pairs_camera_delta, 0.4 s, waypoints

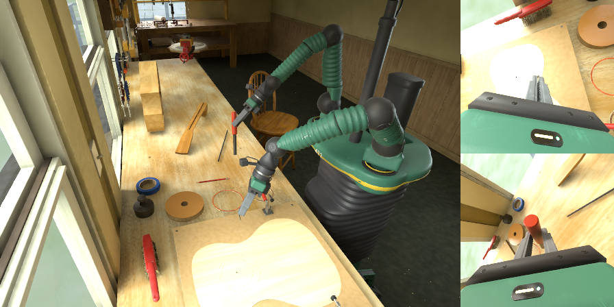R 27 -145 1361, -65 71 25, 29 -8 96, 25. L 43 206 998, -42 87 27, 11 -25 96, 4. Base. Camera 895, 0 -84 -55

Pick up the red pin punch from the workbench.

R: position x=+28 y=+0 z=-40 rotation rx=+17.4 ry=-20.0 rz=-5.7 grip=-25 | L: position x=-9 y=+69 z=-48 rotation rx=+11.1 ry=-19.8 rz=-8.1 grip=-4
